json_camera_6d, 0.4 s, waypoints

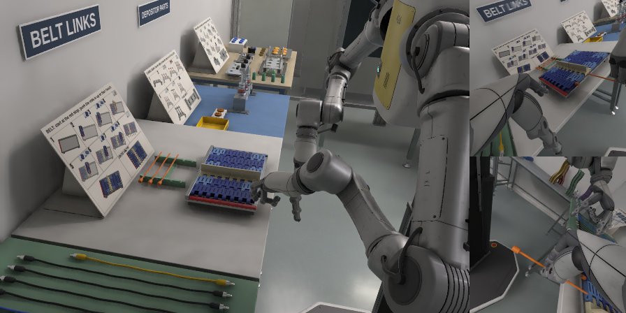R 224 90 1238, -2 88 48, -21 46 -86, 0, tips 17 42 134, 18 58 136, 7 47 71, -11 45 64. L 113 128 1032, -2 72 69, 84 38 -38, 104, tips 9 10 133, 26 -110 136, 7 -113 135, -11 -44 71. Base. Camera 729, 6 -87 -48
{"right": {"position": [0.224, 0.090, 1.238], "rotation": [0.978, 0.119, -0.170, -0.206, 0.464, -0.861], "gripper": 0.000, "thumb": [0.017, 0.042, 0.134], "index": [0.018, 0.058, 0.136], "middle": [0.007, 0.047, 0.071], "ring": [-0.011, 0.045, 0.064]}, "left": {"position": [0.113, 0.128, 1.032], "rotation": [0.538, -0.576, 0.615, 0.843, 0.381, -0.380], "gripper": 0.104, "thumb": [0.009, 0.010, 0.133], "index": [0.026, -0.110, 0.136], "middle": [0.007, -0.113, 0.135], "ring": [-0.011, -0.044, 0.071]}, "base": [0.000, 0.000, 0.000]}

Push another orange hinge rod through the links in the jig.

{"right": {"position": [0.221, 0.106, 1.247], "rotation": [0.978, 0.118, -0.171, -0.207, 0.464, -0.861], "gripper": 0.000, "thumb": [0.017, 0.050, 0.133], "index": [0.018, 0.052, 0.134], "middle": [0.007, 0.047, 0.071], "ring": [-0.011, 0.046, 0.064]}, "left": {"position": [0.113, 0.128, 1.032], "rotation": [0.538, -0.576, 0.615, 0.843, 0.382, -0.380], "gripper": 0.104, "thumb": [0.009, 0.011, 0.133], "index": [0.026, -0.113, 0.135], "middle": [0.007, -0.113, 0.135], "ring": [-0.011, -0.043, 0.071]}, "base": [0.000, 0.000, 0.001]}
